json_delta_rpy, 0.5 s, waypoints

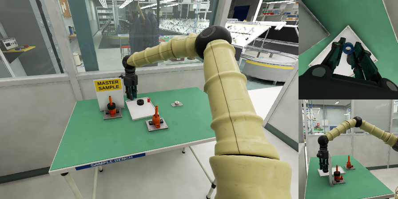R 871 -401 67, 1 0 -100, 29 -96 0, 25. Camera 125 -50 531, 71 -47 -52, -55 -83 0

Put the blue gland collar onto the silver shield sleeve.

{"arm": {"position": {"x": -177.6, "y": -9.5, "z": 95.9}, "rotation": {"roll": 0.0, "pitch": 0.2, "yaw": -18.5}, "grip": 0.12}}
